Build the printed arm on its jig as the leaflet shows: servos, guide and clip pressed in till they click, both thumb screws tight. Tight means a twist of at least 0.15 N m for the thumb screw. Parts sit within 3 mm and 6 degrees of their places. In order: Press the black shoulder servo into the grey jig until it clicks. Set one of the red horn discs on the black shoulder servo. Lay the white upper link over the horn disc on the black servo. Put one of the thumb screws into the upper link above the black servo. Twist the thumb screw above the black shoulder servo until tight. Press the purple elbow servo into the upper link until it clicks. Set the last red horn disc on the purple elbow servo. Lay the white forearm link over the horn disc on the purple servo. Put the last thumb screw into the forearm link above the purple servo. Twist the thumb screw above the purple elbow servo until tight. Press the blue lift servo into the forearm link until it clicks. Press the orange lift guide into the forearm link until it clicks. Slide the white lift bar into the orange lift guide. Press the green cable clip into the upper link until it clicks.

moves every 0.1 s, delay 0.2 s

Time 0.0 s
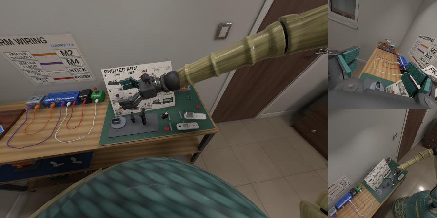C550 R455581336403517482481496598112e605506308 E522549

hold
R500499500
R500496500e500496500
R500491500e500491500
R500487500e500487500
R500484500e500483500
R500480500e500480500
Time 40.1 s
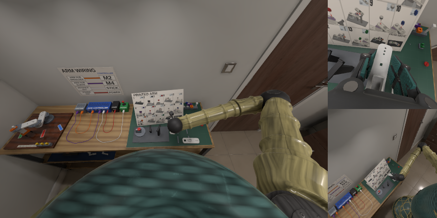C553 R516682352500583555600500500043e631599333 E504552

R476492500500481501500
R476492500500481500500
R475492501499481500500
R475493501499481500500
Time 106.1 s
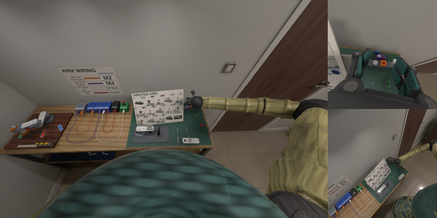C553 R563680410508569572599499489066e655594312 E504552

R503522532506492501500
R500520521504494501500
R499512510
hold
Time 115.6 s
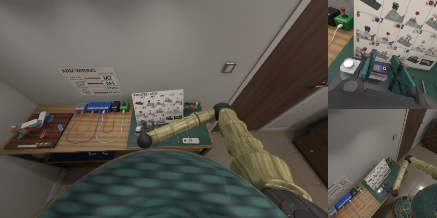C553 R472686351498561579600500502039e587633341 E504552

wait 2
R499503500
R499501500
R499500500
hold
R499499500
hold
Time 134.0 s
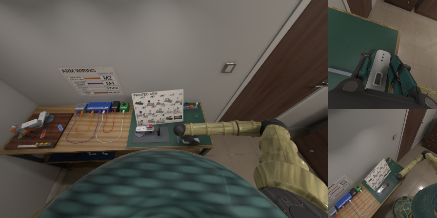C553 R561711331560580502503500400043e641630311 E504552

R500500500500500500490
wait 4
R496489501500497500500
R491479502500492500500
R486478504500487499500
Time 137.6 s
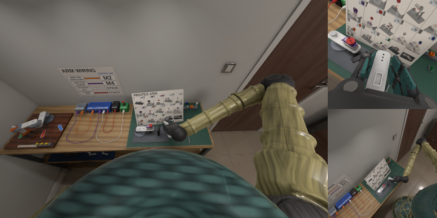C553 R505677346474574562592500538043e625580340 E504552

R479496503500481501500
R479496503500481501500
R479497502500481501500
R479498502500481500500
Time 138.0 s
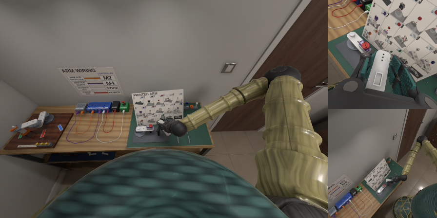C553 R497675347458574552578500563043e623571341 E504552

R479498502499481500500
R479499502499481500500
R480502502500482501500
R483507502500485501500
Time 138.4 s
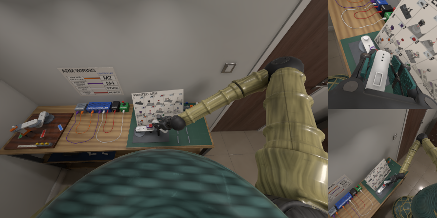C553 R487674348444574538557500582043e617562344 E504552

R488511501500489500500
R493508500500494500500
hold
hold
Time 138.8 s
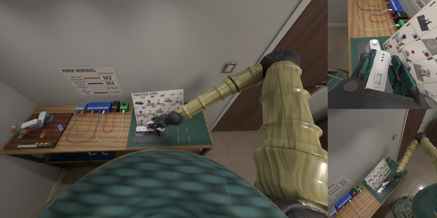C553 R481677348437573526539500592043e611561346 E504552

hold
R501502500
R502505500
R501505500
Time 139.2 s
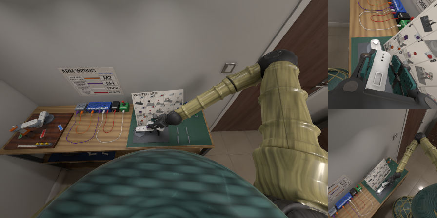C553 R481678348437573526539501592043e611561346 E504552

R501503500
R500501500
hold
hold
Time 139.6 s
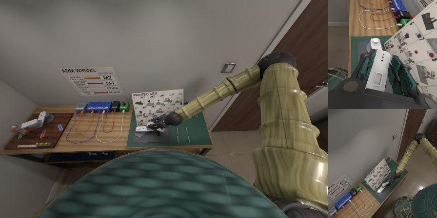C553 R481679348437573526539501592043e612563346 E504552

hold
R500501500501499499500
R500503500
R499503500
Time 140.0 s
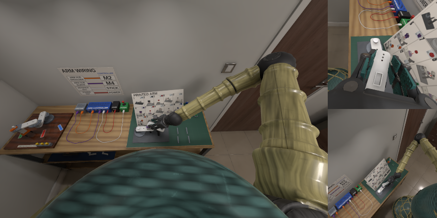C553 R481680348437573526538500592043e611563346 E504552

R499502500
R500502500
hold
hold
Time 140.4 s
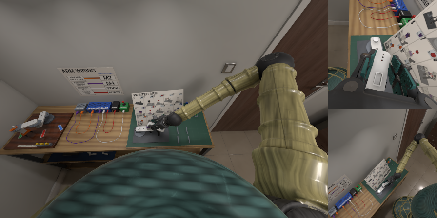C553 R481681348437574526538500593043e611564347 E504552

R499500500
hold
hold
R500502499
R500504499
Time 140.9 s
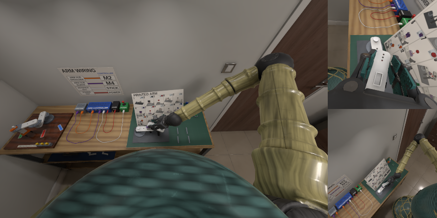C553 R481681348437574526538500593043e611564347 E504552

hold
hold
hold
R500501500501500500515
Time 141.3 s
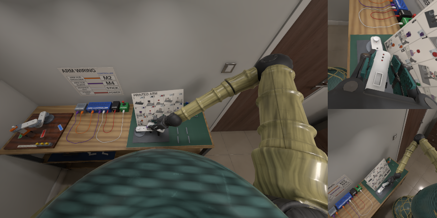C553 R481682348437573526538500593043e611565347 E504552

R500501500501500500511
hold
hold
hold
hold
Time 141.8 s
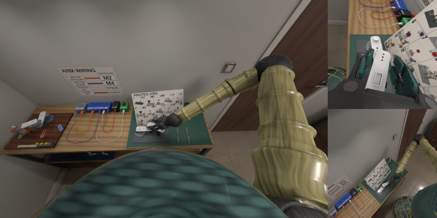C553 R481682348437573527538499593054e612566347 E504552

R500487500e497482500
R501476501499498500500e496467498
R506477504499492498500e495456496
R512485506499485497500e491451495
R516492508499482496500
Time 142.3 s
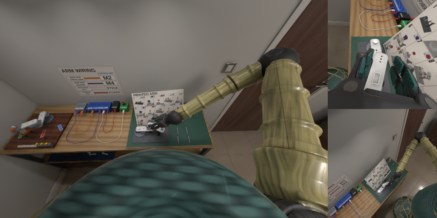C553 R483675349437574523533499594054e611554346 E504552

R517497509499481496500
R517499509499481496500
R517501509499482496500
R517502510500482495500
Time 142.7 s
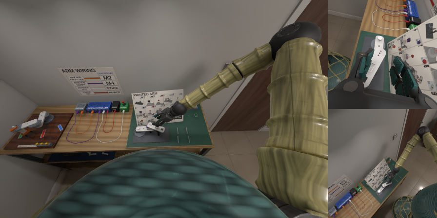C553 R490673352437577504506499600054e604536344 E504552

R517502510500481495500
R517502509500481496500
R517503509501481496500
R518504509502482496500
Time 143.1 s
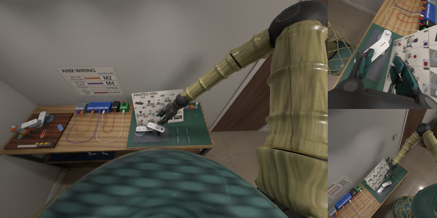C553 R498674357442581488479500598054e596527344 E504552

R517503510502482496503
R517503509501481495503
R517503509502481496497
R517503509502482496500
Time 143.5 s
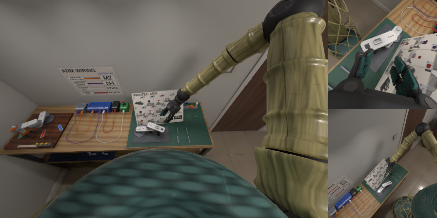C553 R505675361452584475452499588057e588523345 E504552

R517503509502482496500
R517503510503482497500
R517504509503482497500e492501502
R517503509503482497500e492501502
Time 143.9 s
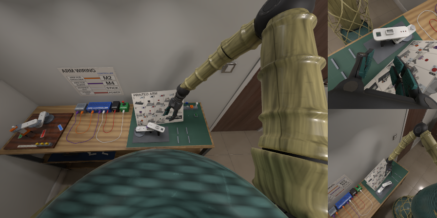C553 R513676365465587466430499571053e583522346 E504552

R517503509503482497503e490500502
R517503509503482497500e490500502
R517503510503482498495
R517503510504482498500
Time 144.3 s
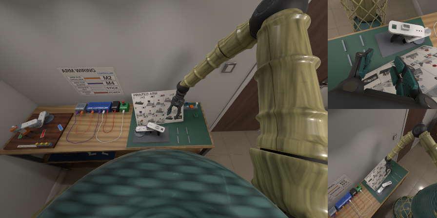C553 R521677369478590462413499550056e580523347 E504552

R518504510504482498500
R518503509504482498500
R517503509504482499500
R516503510504482499500
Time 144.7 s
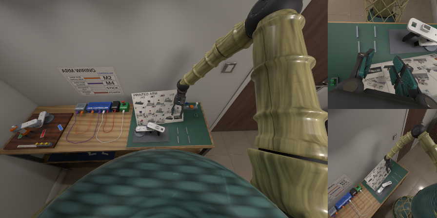C553 R529679373490592463403499524051e577523347 E504552

R517503510504482499500
R517503510504482499503
R517503509504482500500
R517503509504481500497e506501500
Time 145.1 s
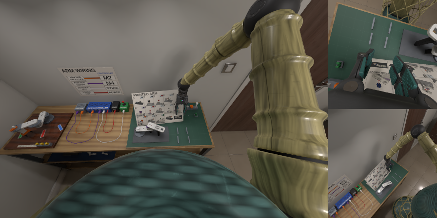C553 R537680378500594467400499496053e576523347 E504552

R517503510505482500500e507500499
R517504511505482501500e505500499
R517504510504482501500
R516503510504482501500
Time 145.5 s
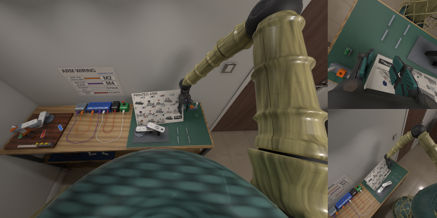C553 R544682382508596475405499469050e579524347 E504552

R516503511504482502500
R516504511504482502500
R516504511503482502500
R514505512503482502500
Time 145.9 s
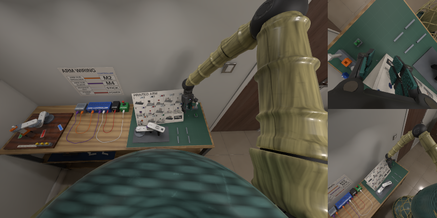C553 R552684387511598482417499444050e583524347 E504552

R513505514504482502500
R512506515504482503500
R510507516503483503500e520512499
R509508517503483503500e520515500
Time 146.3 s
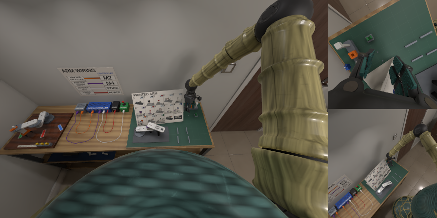C553 R558686393511599490436499423050e589527346 E504552

R507509517503482504500e518515500
R505509518502482504500e517516500
R503511519502482504500e517520501
R501511521502482504500e515523502
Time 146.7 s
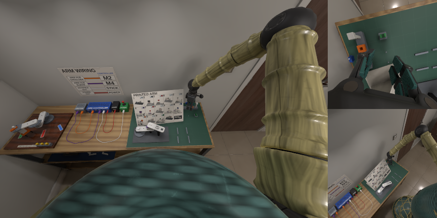C553 R561690400507600496459499409050e598534346 E504552

R500513520502482503500e514525502
R497514521502482503500e511527503
R495515521501483503500
R496518518501485503500
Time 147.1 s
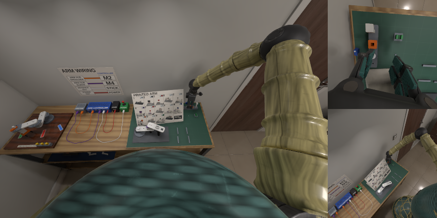C553 R561696409502600499486499401050e604545347 E504552

R496519514501488502500
R497512508
R498503502501498500500
R499499499
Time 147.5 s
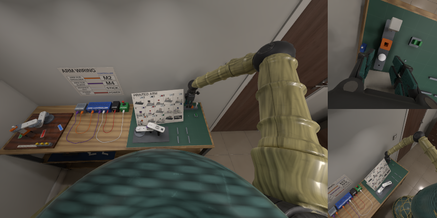C553 R559703416500600499503499400050e604556348 E504552

hold
hold
hold
R501506500500501500486
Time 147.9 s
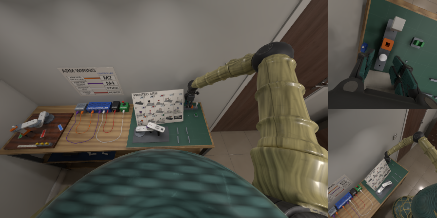C553 R559703416500600500504500400050e604555349 E504552

R502512500
R502514500
R501512500
R500507499
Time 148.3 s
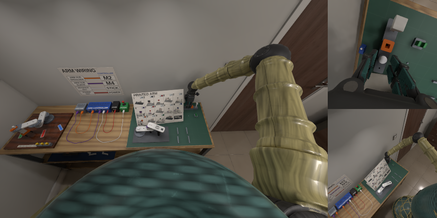C553 R560707416500600500503500400036e604558349 E504552

hold
R500499500
R500500500501500500464
hold
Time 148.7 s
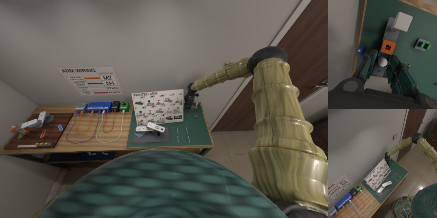C553 R560709416500600500503500400036e603560350 E504552

hold
hold
hold
hold
hold
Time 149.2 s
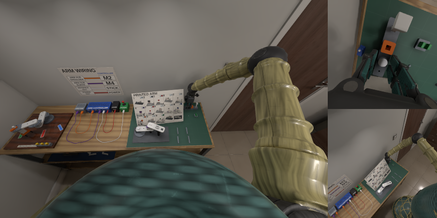C553 R560709416500600501503501400035e603559350 E504552

hold
hold
hold
R499492500
R499484500
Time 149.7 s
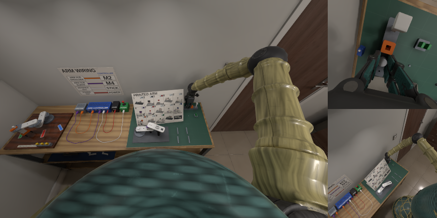C553 R560709416500600501503501400020e603559350 E504552

R500479499e506487496
R500478496499498500500
R500475486499492500500
R501472476500486500500
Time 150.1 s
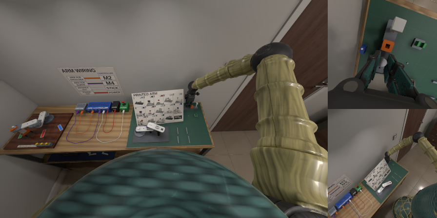C553 R560702415500600501503501400020e606553348 E504552

R501473470500483500500
R499477467499481500500e517477486
R496481468499481500500e515481487
R493483470499481500500e511482489
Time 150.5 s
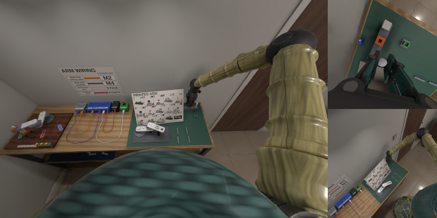C553 R560691405500600501525501403020e612541342 E504552

R488485471499481500500e505484492
R483486472499480500500e501485494
R478488475499481499500e495488498
R473490478499481500500e491491501
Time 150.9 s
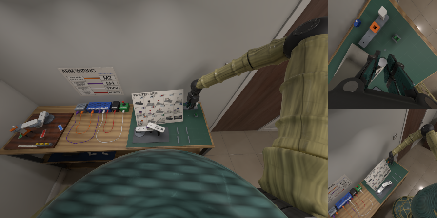C553 R556684392499600500551501414020e614533338 E504552

R469493481500481500500e487493504
R467494482500481500500e486495505
R464494482499481500500e482496507
R464494483499481500500e481497507
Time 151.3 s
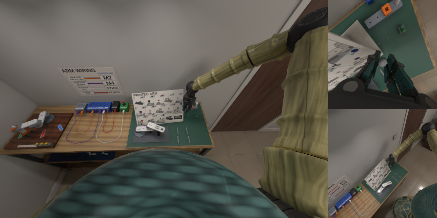C553 R544680382500600500574500433020e608529340 E504552

R464494483500481500500e480497507
R464494484500481500500
R464494484499481500500
R463495484499481501500
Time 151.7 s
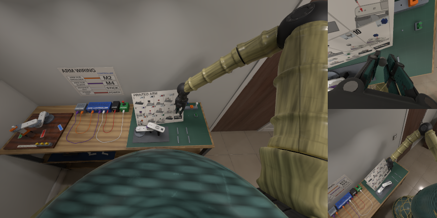C553 R529677375500600500590500457020e599528343 E504552

R464495484500481501500e478501507
R464494483500481500500e479499506
R464494483500481500500e477500506
R464494484500481500500e476501506
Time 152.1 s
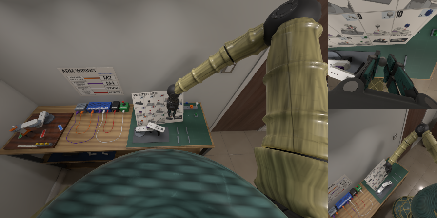C553 R513675368500600499599500485020e589527346 E504552

R463494484500481501500e476501506
R464495484499481501500e475502506
R464495484499481500500e474502505
R464496484500481500500e474504505
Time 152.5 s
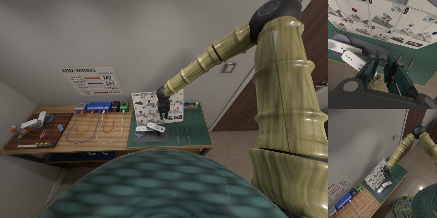C553 R497672361500600499599500515020e578527349 E504552

R464498483500481500500e473505505
R465500484500482501500e473507505
R472507488500486501500e477509505
R482511492500491501500e482512505
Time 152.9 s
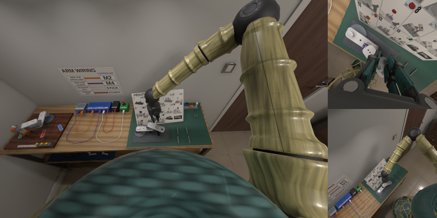C553 R481671354501600499591500543020e565529351 E504552

R492509496500495500500e490508503
R498503498e497503501
hold
hold
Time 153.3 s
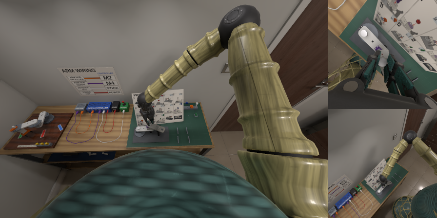C553 R474675351501600499584500553020e560532352 E504552

R502503500499500501500
R503506500
R503506500
R501504500
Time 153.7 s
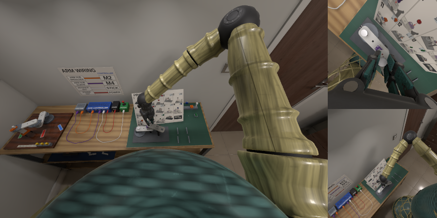C553 R475675351500600498585501553020e562533353 E504552

hold
hold
hold
hold
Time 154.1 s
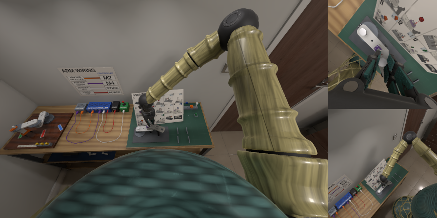C553 R475677351500600498585501553020e561534353 E504552

R500501500
R500502500
R500503500
R500502500
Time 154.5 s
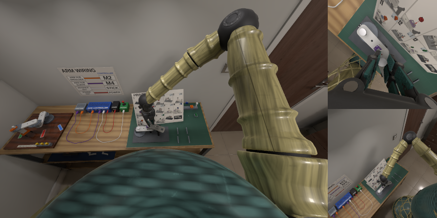C553 R475677351500600498585501553020e561534353 E504552

R500502500
R500502500
hold
hold
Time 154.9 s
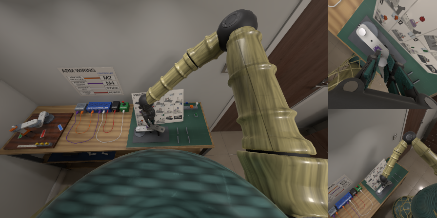C553 R475678351500600498585501553020e561535353 E504552

hold
R499502500
R499505500
R499505500
R500504500
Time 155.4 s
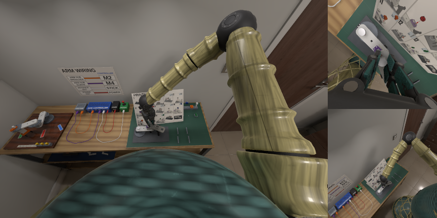C553 R475679351500600498585501553020e560536354 E504552

R500503500
R500503500
R500504500
R500504500
